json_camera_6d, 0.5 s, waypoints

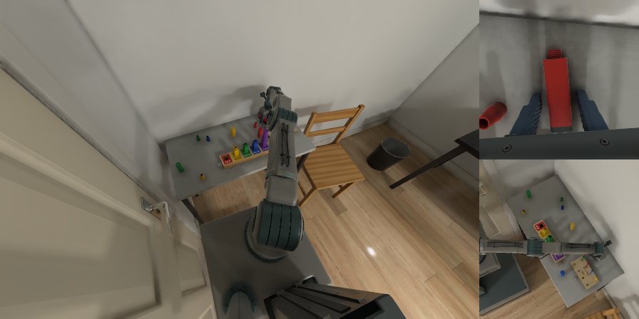R 168 -268 1106, -10 45 89, 84 -45 32, 44. Base. Head -19 55. Camera 774, 0 -57 -82
{"arm": {"position": [0.168, -0.268, 1.106], "rotation": [-0.539, -0.774, 0.330, 0.836, -0.448, 0.316], "gripper": 0.044}, "base": [0.000, 0.000, 0.000], "head": [-0.330, 0.966]}

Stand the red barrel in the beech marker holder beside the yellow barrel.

{"arm": {"position": [0.168, -0.269, 1.106], "rotation": [-0.539, -0.775, 0.330, 0.837, -0.448, 0.315], "gripper": 0.021}, "base": [0.000, 0.000, 0.001], "head": [-0.330, 0.966]}
